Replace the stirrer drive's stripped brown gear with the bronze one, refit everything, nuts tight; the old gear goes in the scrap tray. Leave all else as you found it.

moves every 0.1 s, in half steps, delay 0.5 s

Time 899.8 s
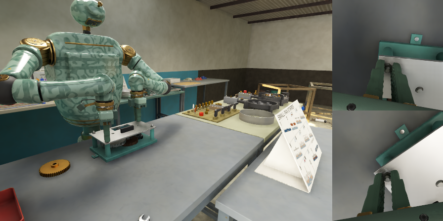C515 R440577421500600500461500592012e373522392 L461578484499600500562500422012e496541545

R500500500499378502500 L500500500500380500500e513482495
R500500500499380502500 L500500500500380500500
R500500500499380502500 L500500500500378500500
R502500501500380500500 L500500500500378500500e509482495
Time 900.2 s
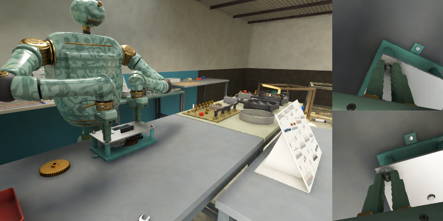C515 R440577421500600500419500558012e374518391 L461578484500600500594500466012e498538544

R503500499499378502500 L502500501500380500500
R503500499499378502500 L502500501500378500500
R503500499500378500500 L502500501500378500500e508486497
R502500501500380500500 L502500501500380500500
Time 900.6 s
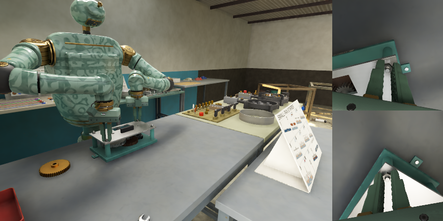C515 R440577421500600500403500475012e376511389 L461578484500600500587500550012e501534543

R504500502500380500500 L502500501500380500500
R504500502500380500500 L502500501500380500500e509488500
R504498502500378500500 L501500503500378500500
R504498502500380500500 L501500503498380499500
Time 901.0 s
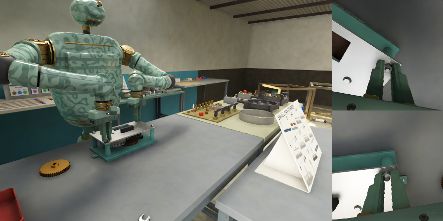C515 R440577421500600500468500405012e378504388 L461578483500600500506500600012e503530542

R504498502500380500500 L501500503498380499500
R503498504500378500500 L501500503500378500500e505488498
R503498504500378500500 L501500503500380500500
R503498504500378500500 L501500503499380502500
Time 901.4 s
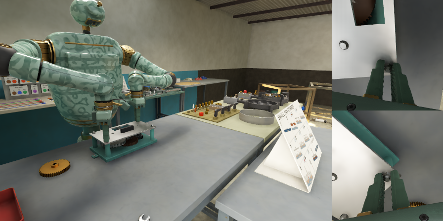C515 R440577421500600500551500414012e380498388 L461578483500600500428500569012e505527541

R503498504500380500500 L498498504499380502500
R503498504499378502500 L498498504499378502500e504490500
R503498504499378502500 L498498504499380502500
R503498504499386502500 L498498504499386502500
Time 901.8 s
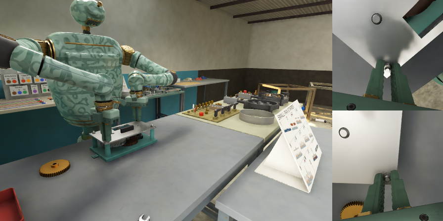C515 R440577421500600500599500484012e382492388 L461578483501600500401501490012e506524540

R501498503500426500500 L499500502499426502500
R501498503500470500513 L499500502499470502513
hold
L497498501
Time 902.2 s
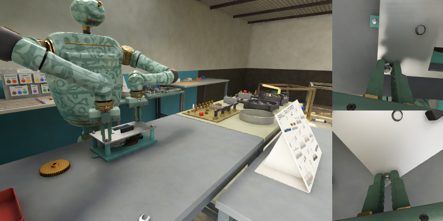C515 R440577421500600500576500565012e384487389 L461578483501600501444501417012e507521539

hold
R500500500500508500500 L498498499498508499500
R499500502500548500500 L500500500498548499500e497512505
R499500502500594500500 L499500502500594500500
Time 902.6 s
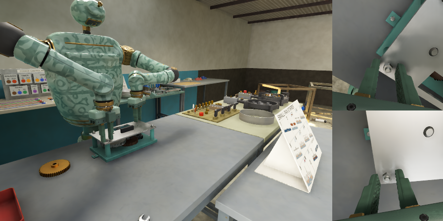C515 R440577421500600500559500580025e385485390 L461578484500600501464501407025e508520539

R497500501500616500500 L499500502500616500500
R500500500498622499500 L500500500500622500500e493514506
R500500500498622499500 L500500500501622498500
R500500500501622498500 L499500502501622498500
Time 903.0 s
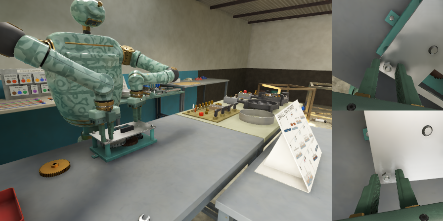C515 R440577421500600500570500572025e385486390 L461577484500600500452500412025e507520539

R498500499501620498500 L500500500500620500500e494516504
R497500501500622500500 L500500500500622500500
R499500502498620499500 L499500502500620500500
R500500500498620499500 L499498502499620497500e491516505
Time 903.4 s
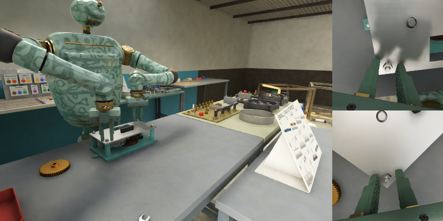C515 R440577421500600500600500494025e383491389 L461578484500600500402500479025e506523540

R500500500501620498500 L500498500499620497500
R500500500501620498500 L500500500500620500500
R499500502500622500500 L500500500500622500500e491518505
R499500502498620499500 L500500500500622500500
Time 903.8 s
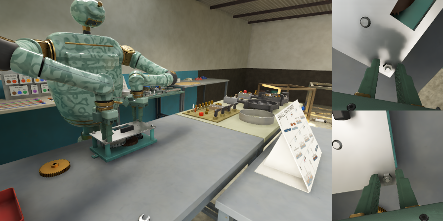C515 R440577421500600500560500420025e381497388 L461578484499600500421499561025e505526541

R500500500498622499500 L499500502501622498500
R498498499498620499500 L499500502501620498500e489518504
R498500499500622500500 L498500499500622500500
R499500502500620500500 L500500500500620500500
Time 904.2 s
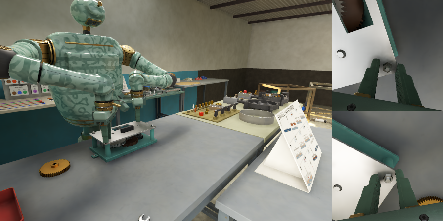C515 R440577421500600500466500406025e378503388 L461578484499600500507500600025e504529542

R499500502500620500500 L500498500498620499500e488520506
R499500502498620499500 L499498502498622499500
R499500502498620499500 L499500502500620500500e485522504
R499498502499622497500 L500500500501620498500
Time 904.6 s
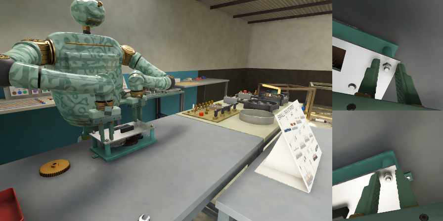C515 R440577421500600500410500455025e376509389 L461578484500600501575500567025e501533543

R500500500501620498500 L500500500501620498500
R500500500500612500475 L500498500500612500475e485522504
R500500500500574500500 L499500502500574500500
L500500500500530500500
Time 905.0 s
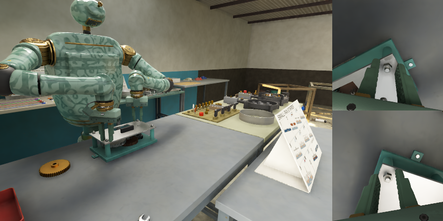C515 R440577421500600500408500539025e375516390 L461577484500600500599500486025e499537544

hold
R499500502500500500500
hold
hold
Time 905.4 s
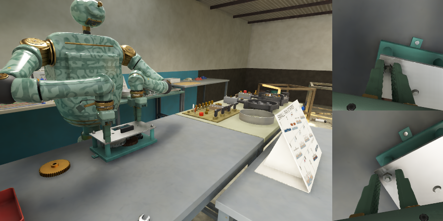C515 R440577421500600500459500591012e373522392 L461577484500600500564500423013e496541544

R499500502500450500500 L499500502500450500500
R499500502500402500500 L499500502500402500500
R500500500500380500500 L500500500500380500500e514480498
R500500500500380500500 L500500500500380500500
R500500500500380500500 L500500500500380500500
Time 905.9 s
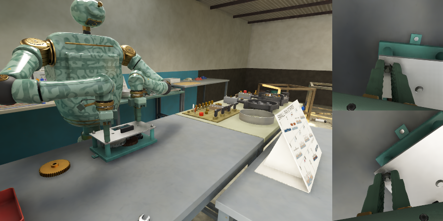C515 R440577421500600500461500592012e373522392 L461577484500600500562500422013e496541544

R500500500499380502500 L500500500500380500500e512484499
R500498500499380502500 L500500500500380500500
R500498500499380502500 L500500500498380499500
R503498499499380502500 L500500500498380499500e510484498
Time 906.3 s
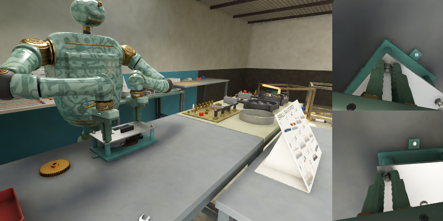C515 R440577421500600500404500528012e374516390 L461577484500600500600500499013e499536544

R503498499499380502500 L502500501500380500500
R503498499500380500500 L502500501499380502500
R503498499500378500500 L502500501500378500500e508486497
R504498502500378500500 L502500501500380500500
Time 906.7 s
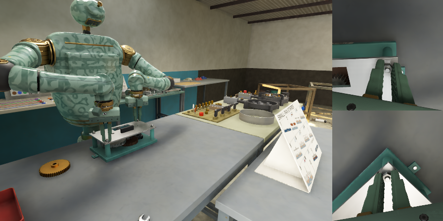C515 R440577421500600500411500454012e376509389 L461577484500600500574500568013e502532543

R504498502500378500500 L502500501500380500500
R504498502500380500500 L501500503500380500500e508486497
R504498502500380500500 L501500503500378500500
R504498502500380500500 L501500503500378500500
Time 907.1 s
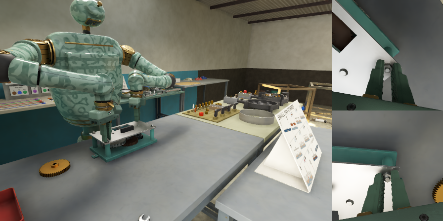C515 R440577421500600500478500403012e378502388 L460577483500600500495500600013e504529542

R504498502500378500500 L501500503500378500500e505488498
R503498504499380502500 L501500503500380500500
R503498504499380502500 L500500504500380500500
R503498504501378503500 L500500504500378500500
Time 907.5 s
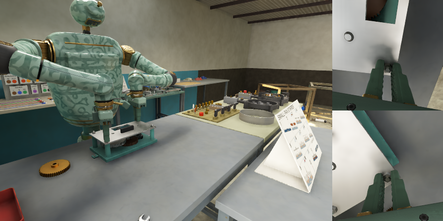C515 R440577421500600500560500420012e380496388 L461577483500600500421500561013e505526541

R503498504501378503500 L498500504500378500500e505490498
R503498504499378502500 L498500504500378500500
R503498504499386502500 L498500504500386500500
R501498503500426500500 L498500504500428500500
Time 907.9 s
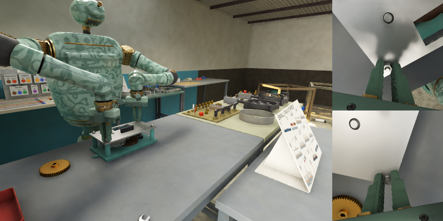C515 R440577421501600500600499505012e382491389 L461577483500600500405500468013e507522540

R501498503500470500513 L498500504500472500512
hold
hold
hold
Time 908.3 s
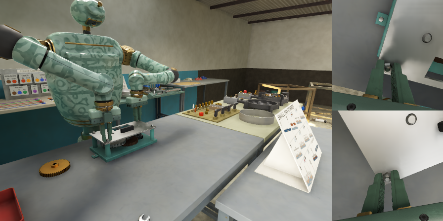C515 R440577421500600500570500572012e385486390 L461577483500600500453500412013e508520539

R500500500498508499500 L498498499500510500500
R499500502498546499500 L498498499500548500500e496510503
R499498502500588500500 L500500500500590500500
R497500501500612500500 L500500500500612500500
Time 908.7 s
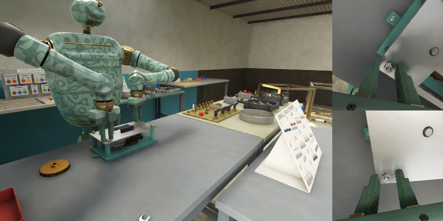C515 R440577421500600500559500580025e385485390 L461577484500600500464500407025e508519539

R500500500501616498500 L500500500500618500500e495516506
R500500500501616498500 L500500500500618500500
R500500500500616500500 L499500502500618500500
R497500501500616500500 L499500502498618499500
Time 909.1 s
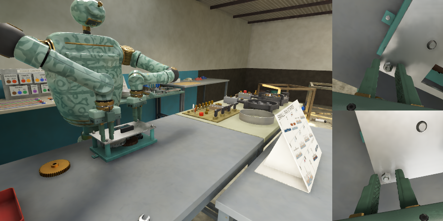C515 R440577421500600500581500558025e385487390 L461577484500600500436500423025e507521540

R500500500498616499500 L499500502499618497500e492518503
R500500500498616499500 L500500500501620498500
R499500502501616498500 L498498499501620498500
R499498502501616498500 L500500500500618500500e491516505
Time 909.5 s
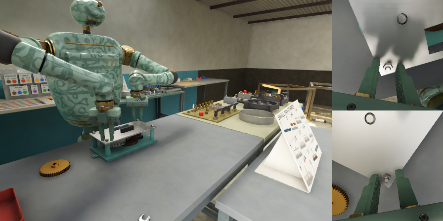C515 R440577421500600500595500469025e382492389 L461577484499600500400499507025e506523541

R498500499500616500500 L500500500500618500500
R500500500498614499500 L499500502500616500500
R499500502498614499500 L499498502498616499500e491516505
R499500502500616500500 L499500502500618500500
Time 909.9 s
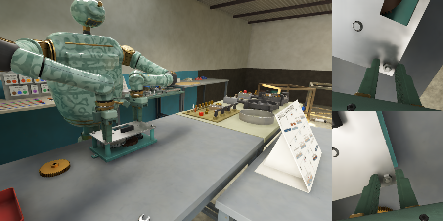C515 R440577421500600500540500408025e380497388 L461577484500600500441500581025e505526541

R497500501500616500500 L500500500501618498500
R498500499498616499500 L500500500501618498500e488520503
R500500500498614499500 L500498500498618499500
R499500502499616497500 L499500502500618500500
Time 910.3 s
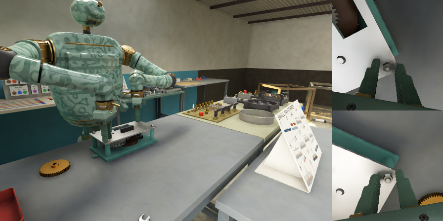C515 R440577421500600500459500409025e378503388 L461577484499600500521500598025e504529542

R499500502501616498500 L499500502500618500500e489518504
R500500500500616500500 L498500499500618500500
R500500500500616500500 L498500499500618500500
R499498502498614499500e495524506 L500498500498618499500e485522504
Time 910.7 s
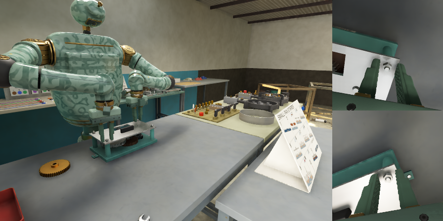C515 R440577421500600500405500469025e376509389 L461577484500600500587500549025e501533543

R497500501498614499500 L499500502500618500500
R500500500500614500500 L499500502501618498500e482524505
R500500500500608500475 L500500500501610498475
R500500500500570500500 L500500500500570500500
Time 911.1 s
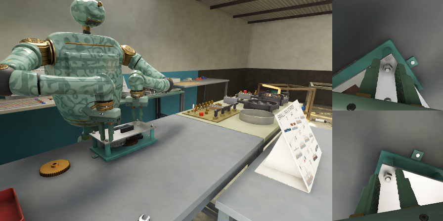C515 R440577421500600500413500550025e375516390 L461577484500600500594500467025e499537544

R499500502 L500500500500526500500
L499500502500504500500
hold
hold
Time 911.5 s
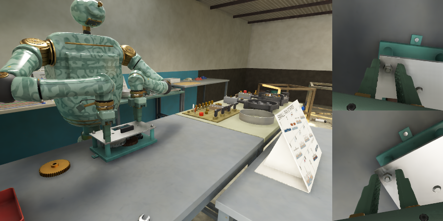C515 R440577421500600500473500596012e374522392 L461577483500600500542500409012e496541545

R499500502500454500500 L499500502500452500500
R499500502500406500500 L499498502500404500500e514484498
R499500502500384500500 L499498502499382502500
R500498500500384500500 L499498502499382502500
R500498500500384500500 L500498500499382502500e515480496
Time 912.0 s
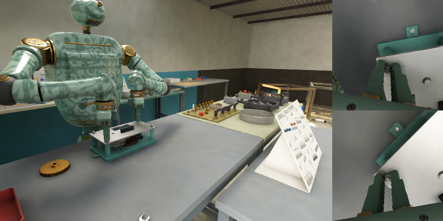C515 R440577421500600500478500598012e373523393 L461577483500600500537500407012e495542545

R500498500500382500500 L500498500500380500500
R500498500500384500500 L500498500499382502500
R500498500500384500500 L500498500499380502500e512482499
R502498501500384500500 L500498500499380502500
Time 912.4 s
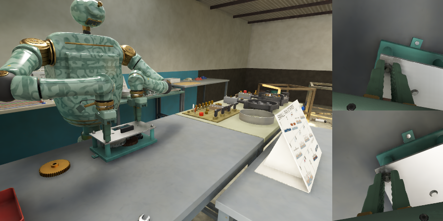C515 R440577421500600500425500566012e374517390 L461577484500600500586500448012e498538544

R502498501500384500500 L500498500500382500500
R502498501500382500500 L502498501500380500500e509484500
R502498501500384500500 L502498501498382499500
R502498501500384500500 L502498501498382499500
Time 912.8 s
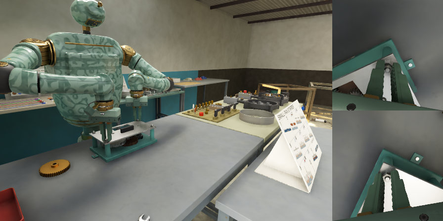C515 R440577421500600500403500476012e376510389 L461577484500600500591500542012e501534543

R502498501500384500500 L502498501498382499500
R504496502500382500500 L502498501498380499500e507486499
R504496502500382500500 L501498503498380499500
R504496502500382500500 L501496503500380500500
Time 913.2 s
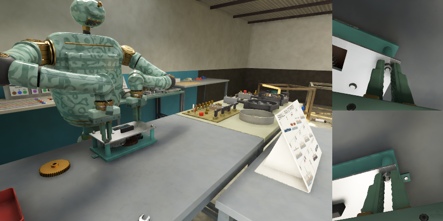C515 R440577421500600500453500412012e378504388 L461577484500600500528500596012e503530542

R504496502500384500500 L501496503500382500500e508486497
R504496502501384503500 L501496503500382500500
R503496504501384503500 L499500502500382500500
R503496504499382502500 L501500503500380500500
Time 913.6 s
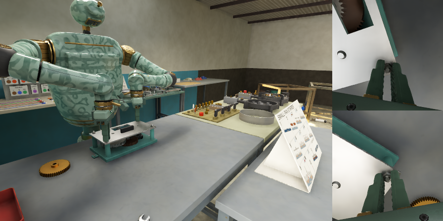C515 R440577421500600500524500403012e380498388 L461577483500600500455500589011e505527541

R503496504500382500500 L499498502500380500500e505488498
R503496504500384500500 L499498502499382502500
R503498504502384501500 L499500502499382502500
R501498503502382501500 L499500502499380502500
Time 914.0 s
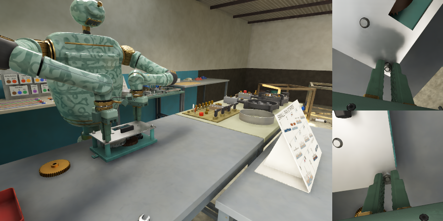C515 R440577421500600500588500453012e382492388 L461577483500600500403500525011e506523540

R501498503500390500500 L499498502500388500500
R501496503500430500500 L499496502500428500500e502494496
R501494503500474500500 L499494502500472500500
hold
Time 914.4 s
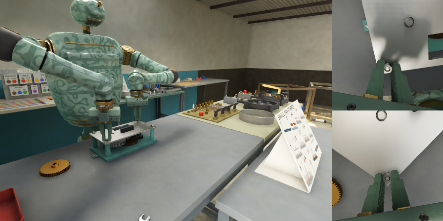C515 R440576421499600500589501545012e384487390 L461577483500600500425500434011e507520540

hold
hold
R501490503 L499490502
R499480502501502498500 L499480502500504500500
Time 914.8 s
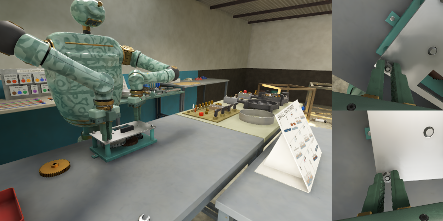C515 R440576421500600500555500583012e386484390 L461576484500600500469500405011e508518539

R500476496501516498500 L504474506500520500500
R496480485500536500500 L507474512500542500500
R494488475500562500500 L515482520500570500500
R494496466500582500500 L522492528500592500500e502506543
R491504463500592500500 L523504531501602498500e497518547
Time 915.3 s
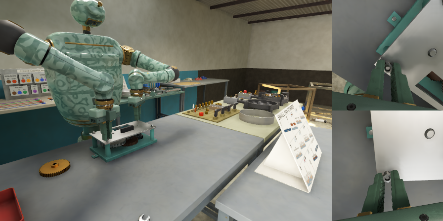C515 R440574421500600500555500583012e385483390 L461574484500600500469500405011e509517539

R492512461500596500500 L523512531501606498500e495522548
R492522461500596500500 L523520531501608498500e491524551
R492528461498596499500 L523528531501606498500
R492542461498596499500 L525540532501608498500
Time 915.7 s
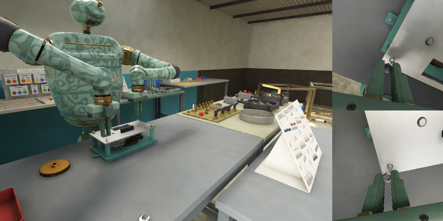C515 R439571417500600500579500561012e381483389 L463571487500600500436500423011e510515544

R490556464499592497500 L525552532500606500500
R493570468499578497500 L522572528500596500500
R494578475500560500500 L517584524500580500500
R497570488500536500500 L510578516499552497500
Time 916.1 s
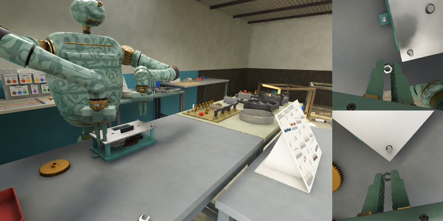C515 R438575408500600500599500488012e376488387 L469575494500600500400500497011e508520555

R498554495498516499500 L505560509499526497500
R499534497 L499540502
R498522499 L497524501
R500510500 L500510500
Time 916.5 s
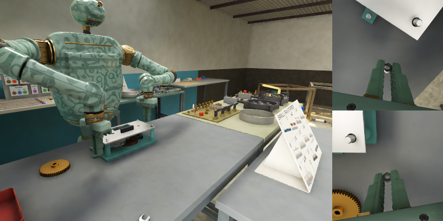C515 R436589401500600500577500437012e374499387 L473589499499600501421499561011e504527565

R499504502500500500500 L500502500
L500502500
hold
R500500500500500500500 L500500500
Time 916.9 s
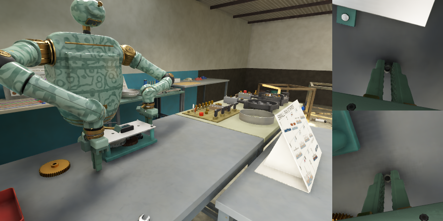C515 R436598400500600500572500431012e376505388 L474598500500600500428500570011e501531567

hold
hold
hold
hold
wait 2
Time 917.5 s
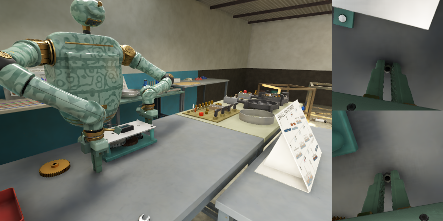C515 R436598400500600499572499431012e376505388 L474599500500600500428500569011e501531567

hold
R500500500500500500515 L500500500500500500515
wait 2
R499492502 L500492500
R498482504 L500482500
R497458507502508501500 L500460496500510500500
R495428511502520501500 L501434489500526500500
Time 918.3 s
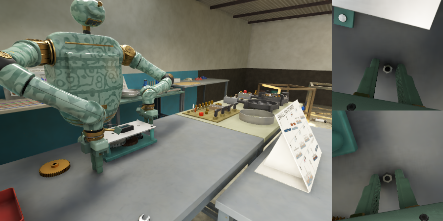C515 R436598400500600499572499431027e376505388 L474599500500600500428500569027e501531567

R491410524500546500500 L504420473500552500500
R482408542500578500500 L508420460500582500500
R476422555500600500500 L511432450500602500500
R473438560500610500500 L511446448500608500500
